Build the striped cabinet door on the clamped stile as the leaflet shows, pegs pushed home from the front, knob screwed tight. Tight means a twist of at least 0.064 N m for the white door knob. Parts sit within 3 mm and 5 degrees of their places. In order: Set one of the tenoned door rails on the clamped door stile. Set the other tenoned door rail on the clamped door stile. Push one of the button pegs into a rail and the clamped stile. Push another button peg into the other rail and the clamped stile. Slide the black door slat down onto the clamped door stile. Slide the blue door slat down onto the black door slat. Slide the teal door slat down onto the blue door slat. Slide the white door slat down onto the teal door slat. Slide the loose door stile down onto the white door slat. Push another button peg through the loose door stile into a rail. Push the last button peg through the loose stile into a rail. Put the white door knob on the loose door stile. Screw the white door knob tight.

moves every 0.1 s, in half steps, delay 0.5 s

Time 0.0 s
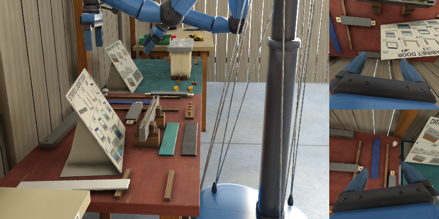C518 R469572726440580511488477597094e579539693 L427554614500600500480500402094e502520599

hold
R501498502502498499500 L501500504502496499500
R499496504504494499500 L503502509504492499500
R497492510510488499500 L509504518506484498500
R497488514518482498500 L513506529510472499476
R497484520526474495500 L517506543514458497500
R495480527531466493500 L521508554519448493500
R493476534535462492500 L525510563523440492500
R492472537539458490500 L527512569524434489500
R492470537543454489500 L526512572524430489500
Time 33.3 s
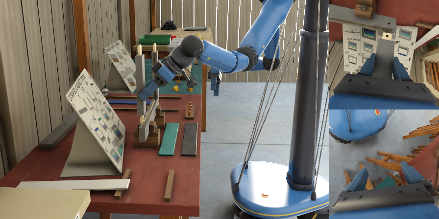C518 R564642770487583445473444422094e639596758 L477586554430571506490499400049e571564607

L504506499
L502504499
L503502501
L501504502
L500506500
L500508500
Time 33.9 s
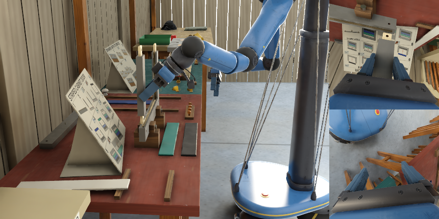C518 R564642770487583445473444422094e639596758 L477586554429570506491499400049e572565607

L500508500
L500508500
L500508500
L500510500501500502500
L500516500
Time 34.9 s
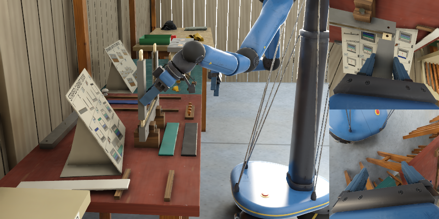C518 R565642770487583445473444422094e639596758 L477590554429570506491500400049e572566607

hold
hold
L499498503
L499502503
L498506501
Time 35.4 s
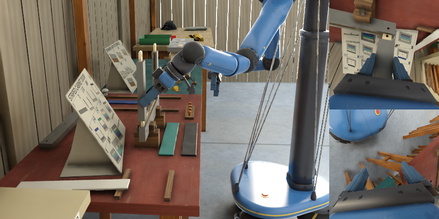C518 R564642770487583445473444422094e639596758 L477591554430571507491500400049e572566607

L500508500
L500508500
L500510500
L500508500
L501508502
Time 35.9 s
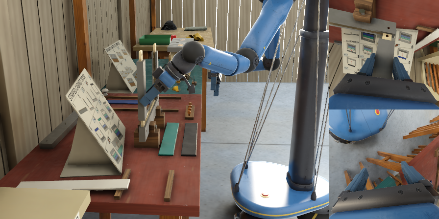C518 R564642770487583445473444422094e639596758 L477590554429570506491500400049e572566608

L501510502
L500510500
L500508500
L500508500
L501510502
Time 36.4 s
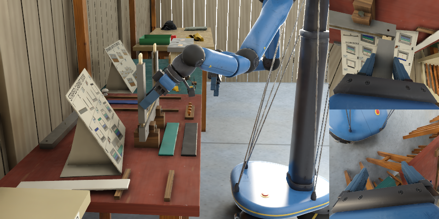C518 R564642770487583445473444422094e639596758 L477593554429570506491500400049e573567608

L501510502
L501508502499500503500
L500506500
hold
L498506501
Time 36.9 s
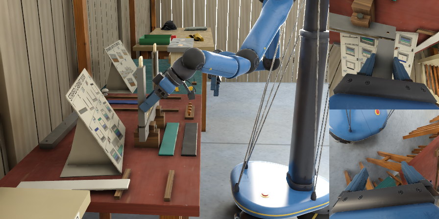C518 R564642770487583445473444422094e639596758 L477596554429570506491500400049e573567608

hold
hold
L499500498
hold
hold
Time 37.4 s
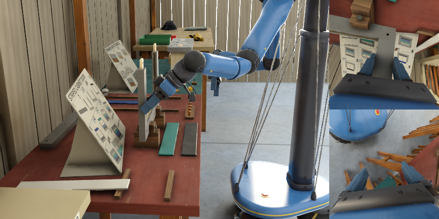C518 R565642770487583445473444422094e639596758 L477597554428569506491499400049e574568609

hold
L500498500
hold
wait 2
L500500500500500500519
hold
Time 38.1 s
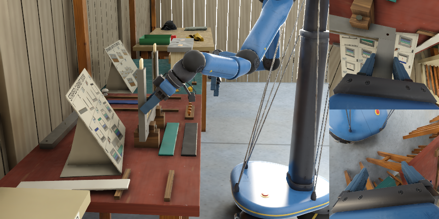C518 R564642770487583445473444422094e639596758 L477597554428569506491499400049e573568608

hold
hold
hold
hold
hold
hold
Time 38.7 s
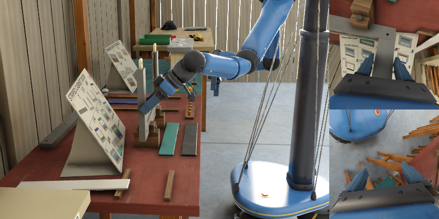C518 R564642770487583445473444422094e639596758 L477597554428570506491499400063e573568608

hold
hold
hold
hold
L506498500
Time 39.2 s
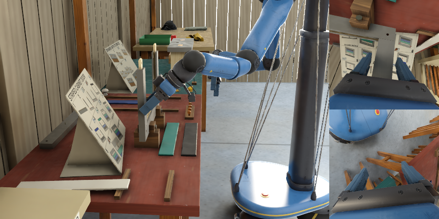C518 R564642770487583445473444422094e639596758 L477597554428569506491499400068e574568608

L517498500
L533490499
L544480499
L550480503496504499500
L547486513490510497500
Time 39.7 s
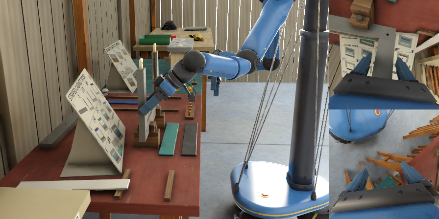C518 R564642770487583445473444422094e639596758 L477597554428569506491499400068e574568608

L536498530484518497500
L526508544477524495466
L520518561470532494500
L519524576463542492500
L521530588456548490500
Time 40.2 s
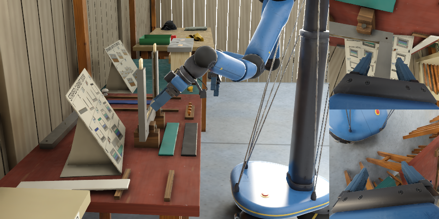C518 R564642770487583445473444422094e639596758 L488593555429570506489497401068e579572610

L521530594454550489500
L522530596454552489500
L523530594454552489500
L525532593454552489500
L527530592454552489500
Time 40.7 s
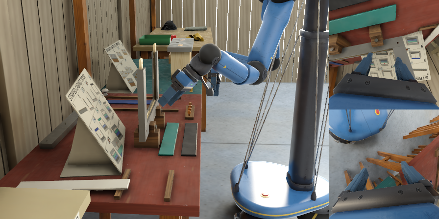C518 R564642770487583445473444422094e639596758 L495597570434575506460471413057e584581619

L527528592454554489500
L527528592454554489500
L527528592454554489500
L529526592454554489500
L530524591455552488500
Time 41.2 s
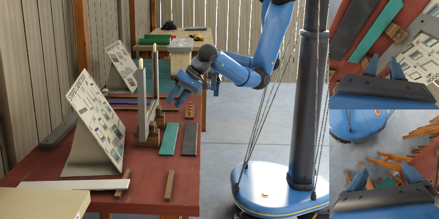C518 R564642770487583445473444422094e639596758 L502606597444583499423448463034e593590637

L530524589455552488500
L530524589455554488500
L532524588458554490500
L530520583462550490500
L526518573467546491500
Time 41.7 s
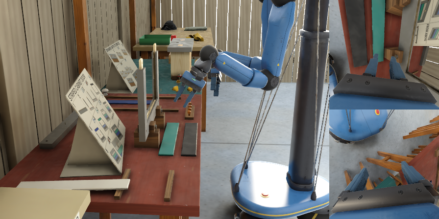C518 R564642770487583445473444422094e639596758 L510613622449585488416454529034e607596652

L521514558472538493500
L516512545479530495500
L513508529486520497500
L508504516493512498500
L503502508497506499500
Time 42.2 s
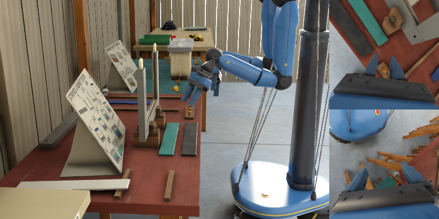C518 R564642770487583445473444422094e639596758 L519619646449583478441484579034e624596657

hold
hold
hold
L497504499
L493512498500498500500
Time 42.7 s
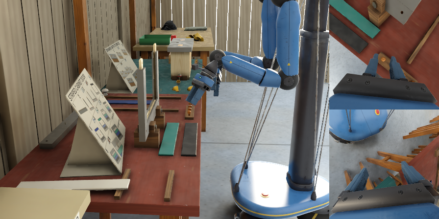C518 R564642770487583445473444422094e639596758 L523622655447582477459500591034e630596655

L490522495
L487528494
L488528496
L492526496
L494522496
L495514498
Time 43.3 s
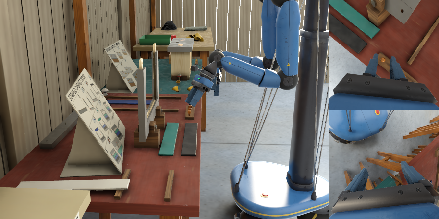C518 R565642770487583445473444422094e639596758 L522624655447582476458500591034e629596655

L498506501
hold
hold
L500500500500500500466
hold
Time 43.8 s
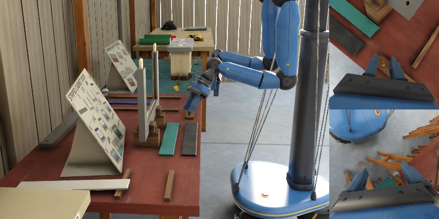C518 R564642770487583445473444422094e639596758 L519631653448582476458500591034e628596656

hold
hold
hold
hold
L500498500
L500494500
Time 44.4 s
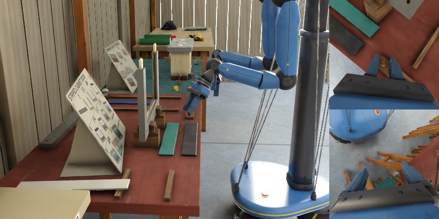C518 R564642770487583445473444422094e639596758 L519632653448582476458500591023e628596656

L500486500
L500478500
L500472500
L500466500
L502462499
L502470499
L500480500
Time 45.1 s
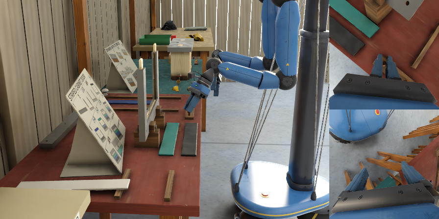C518 R564642770487583445473444422094e639596758 L519630653447582476458500591014e628596656

hold
hold
L500500500
hold
hold
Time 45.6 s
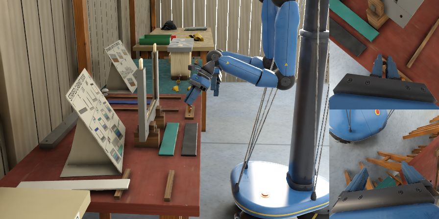C518 R564642770487583445473444422094e639596758 L519622653448582476458500591014e626596656

L500498500503496501500
L497498499508492504500
L497498499515484507500
L496496499521476512500
L495494498529468515500
L493492498536462519500
L492490496543456521500
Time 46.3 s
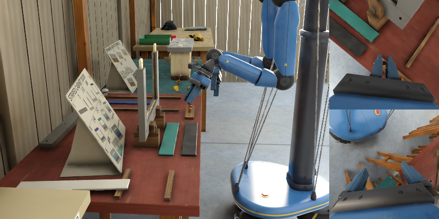C518 R564642770487583445473444422094e639596758 L519620653448582476457499590014e625596656

L492490496548452521500
L490490497548452521500
L490488495548450521500
L490488495550450522500
L492488494550452522500
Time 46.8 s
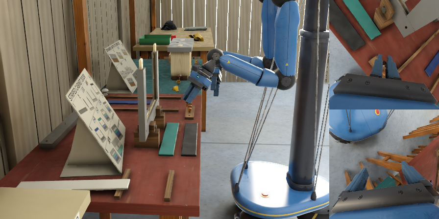C518 R564642770487583445473444422094e639596758 L518619653443580482438473574014e627596656

L491488493552452520500
L491486493552452520500
L491488493552452520500
L493488492554452519500
L492488490554454519500
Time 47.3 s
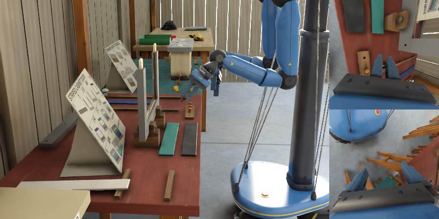C518 R564642770487583445473444422094e639596758 L515616652434575490425436518014e630596657

L492486490552454520500
L492488490551458518500
L493488492547462517500
L495492491539468514500
L493496492532476512500
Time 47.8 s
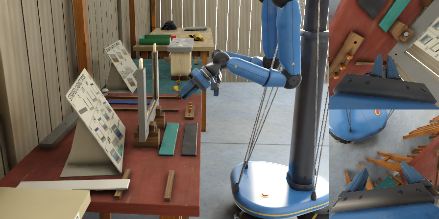C518 R564642770487583445473444422094e639596758 L513613650425566493445432452014e633595658

L483502493522484509500
L471510496512490504500
L460518495505494502500
L458520496503498501500
L467518497
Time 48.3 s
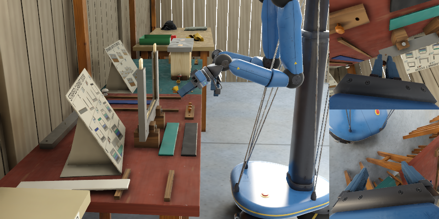C518 R564642770487583445473444422094e639596758 L510610647418557492480459411014e636595658

L480510497
L491504499
hold
hold
L500500500
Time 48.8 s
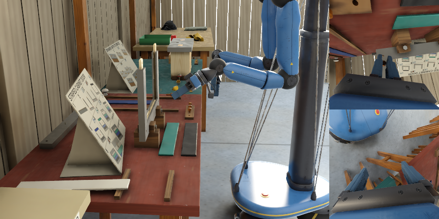C518 R564642770487583445473444422094e639596758 L502613646417554491490469405014e629596658

hold
L499502498
L497504499
L496506499
L496508499
L495508498
L494508496
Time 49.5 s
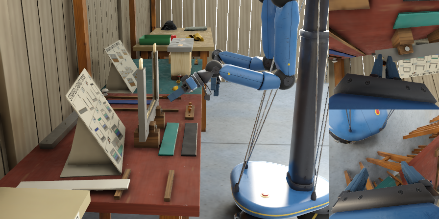C518 R564642770487583445473444422094e639596758 L499615646417554491490469405014e627596657

L495508498
L493508498499498498500
L493508498
L495508498
L497506499
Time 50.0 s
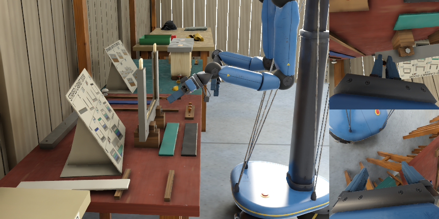C518 R564642770487583445473444422094e639596758 L498617645417554491490469405014e626596657

L497504499
L496502499
L494500500
L492498501
L490498501
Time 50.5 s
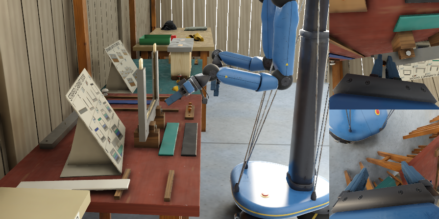C518 R564642770487583445473444422094e639596758 L496619645417555490491469405014e624596657

L488500502
L488500502
L490500501
L490500501
L488500502
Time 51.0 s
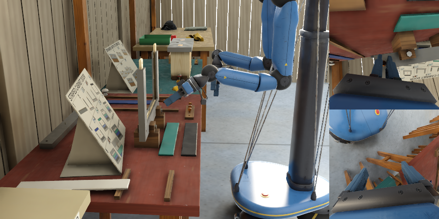C518 R564642770487583445473444422094e639596758 L495619645417555490491469405014e623596657

L487500500
L488500502
L490500501
L490500501
L485500501
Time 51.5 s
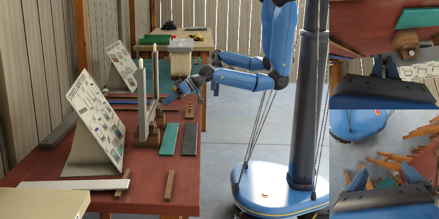C518 R564642770487583445473444422094e639596758 L492620645417555490491469405014e620597657

L484500502
L498502501
L498500501
hold
hold
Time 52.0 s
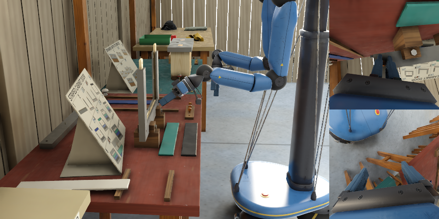C518 R565642770487583445473444422094e639596758 L489620645417555490491469405014e617596657

hold
hold
L498500501
hold
hold
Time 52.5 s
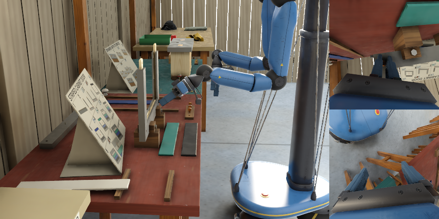C518 R564642770487583445473444422094e639596758 L489620645417555490491469405014e617597657

hold
L500500500
hold
hold
hold
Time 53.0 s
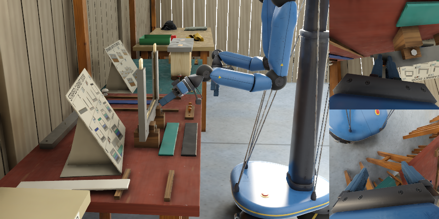C518 R565642770487583445473444422094e639596758 L489620645417555490491469405014e617597657

L500500500500500500519
hold
hold
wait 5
L506496500
L515492501
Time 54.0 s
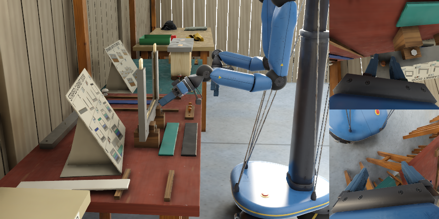C518 R564642770487583445473444422094e639596758 L489620645417555490491469405033e617597657

L532488501
L547484502
L548484504493504498500
L541488507488510496500
L529494511480518492500
L520502514471524489500
L515504518461530486500
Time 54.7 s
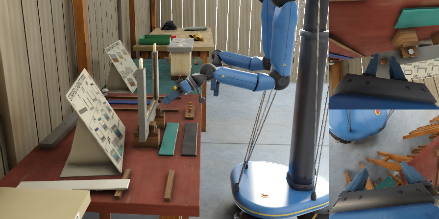C518 R564642770487583445473444422094e639596758 L494618645417555490491469405033e621597657

L516506520453536483500
L518506521451542481500
L519506523448544480500
L519508523448546480500
L519506523448546480500
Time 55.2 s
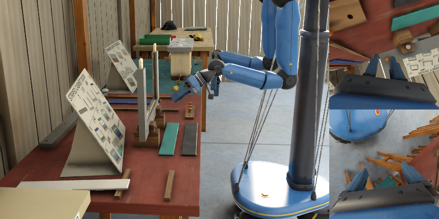C518 R564642770487583445473444422094e639596758 L504616648419559492474453416033e629596658

L520506520448546480500
L521506522448548478500
L520506520450548478500
L519504519450548480500
L521504518450548480500
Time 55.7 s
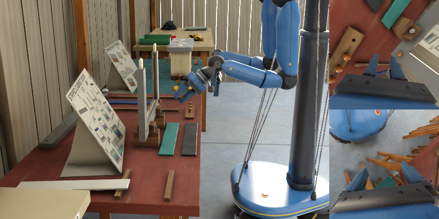C518 R564642770487583445473444422094e639596758 L509618654427568492438430464033e629596657

L521504518452548479500
L521504518454550478500
L521504518453550476500
L519504517458546477500
L516504515463542479500
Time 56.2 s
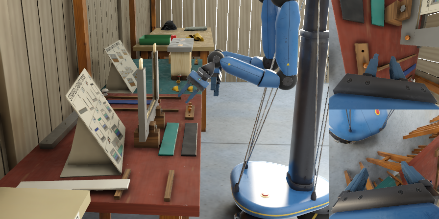C518 R564642770487583445473444422094e639596758 L515619660436576487424442530033e628596656

L515504512469536484500
L512502509476528487500
L508500506486518490500
L505500502492510494500
hold
